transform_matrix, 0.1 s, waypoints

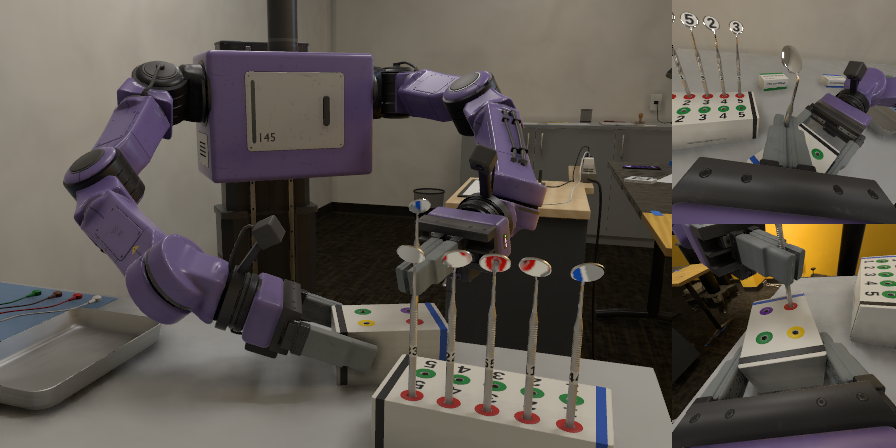R 692 -121 836, 29 89 -35, 95 -31 0, 84. L 729 -73 911, 40 -88 -26, -91 -41 0, 4. Camera 1261 -375 1104, -91 37 -22, 37 93 0
right matrix: 0.106 0.952 0.286 0.692 0.332 -0.305 0.892 -0.121 0.937 0.001 -0.349 0.836; gripper: 0.084
left matrix: 0.107 -0.910 0.401 0.729 -0.236 -0.415 -0.879 -0.073 0.966 0.000 -0.259 0.911; gripper: 0.004

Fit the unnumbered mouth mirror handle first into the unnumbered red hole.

right matrix: 0.110 0.950 0.293 0.691 0.331 -0.313 0.890 -0.121 0.937 -0.001 -0.349 0.837; gripper: 0.068
left matrix: 0.107 -0.909 0.402 0.729 -0.237 -0.416 -0.878 -0.073 0.966 -0.002 -0.260 0.904; gripper: 0.000
